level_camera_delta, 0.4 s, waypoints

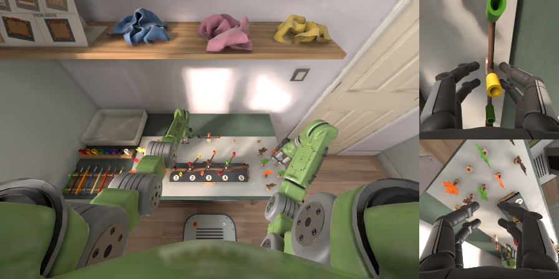R 355 655 325, -17 98 13, -59 0 -81, 34, tips 19 -25 146, 18 25 147, -18 25 146, -18 -25 146. L -168 823 535, -7 100 7, 1 -7 100, 34, tips 19 25 147, 18 -25 146, -18 -25 147, -18 25 147. Base. Head 0 57. Camera 1679, 0 84 54, 100 0 0

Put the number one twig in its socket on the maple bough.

R500500500500500500501t500500500i500500500m500500500r500500500 L500500500500500500489t500494500i500505500m500506500r500492500 B500500500 E500500
